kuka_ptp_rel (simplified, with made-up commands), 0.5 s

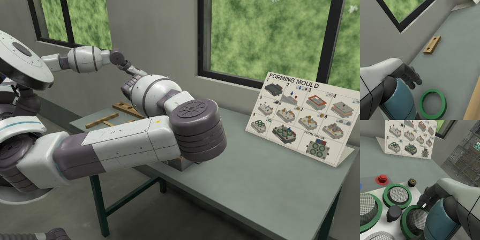R joints 148 48 -101 133 75 -109 130, 606 -186 953, 3 1 -100, 64 -77 1, 72, tips 21 11 153, 34 104 155, 9 102 154. L joints 143 65 -104 92 94 -54 5, 837 404 935, 1 -1 -100, -93 38 -1, 91, tips 21 -2 153, 34 -114 155, 9 -114 155. Torso joints 278. Base. Camera 37 -964 1511, 56 70 -44, 78 -63 -3

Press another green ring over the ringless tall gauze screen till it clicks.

R: PTP_REL {A1 -0.50, A2 -0.16, A3 -1.55, A4 0.22, A5 -1.24, A6 1.02, A7 0.77}
R: GRIP(57.0)
L: PTP_REL {A1 -0.11, A2 -0.11, A3 -0.02, A4 -0.19, A5 0.07, A6 0.06, A7 -0.10}
L: GRIP(91.8)
